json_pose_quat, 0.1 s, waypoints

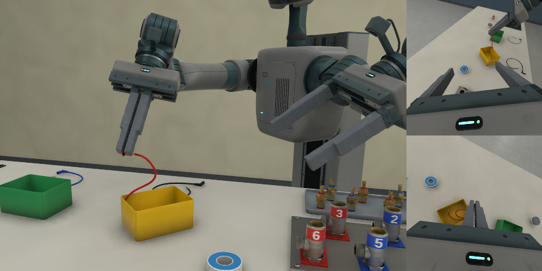R 695 322 166, 40 40 -82, 85 -50 18, 4. L 461 508 197, 76 -31 -57, -24 -95 21, 128. Camera 832 947 318, -42 -89 -20, -91 42 1
{"right": {"position": [0.695, 0.322, 0.166], "rotation": [0.069, -0.816, -0.496, -0.290], "gripper": 0.004}, "left": {"position": [0.461, 0.508, 0.197], "rotation": [0.148, 0.883, -0.059, 0.442], "gripper": 0.128}}

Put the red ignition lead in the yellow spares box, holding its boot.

{"right": {"position": [0.685, 0.320, 0.111], "rotation": [0.093, -0.881, -0.393, -0.246], "gripper": 0.000}, "left": {"position": [0.460, 0.508, 0.197], "rotation": [0.147, 0.883, -0.060, 0.442]}}
